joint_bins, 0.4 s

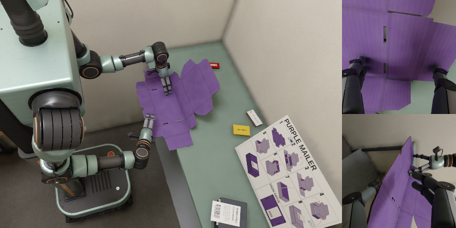R joints -21 -6 95 68 -61 -97, 368 -11 35, 40 84 -38, 16 34 93, 54, tips 0 -37 145, 12 34 146, -12 34 146. L joints 10 -3 88 -3 -90 -85, 502 219 17, 14 0 -99, -8 100 -1, 126, tips 0 76 145, 12 -75 146, -12 -74 147. Torso joints 817. Base. Camera 192 -572 1136, 23 45 -86, 95 -29 10

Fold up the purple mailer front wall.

167 129 136 95 71 162 87 128 129 128 128 128 128 128 128 128 128 128 128 128 128 128 240 128 127 128 128 129 128 128 128 128 128 128 128 128
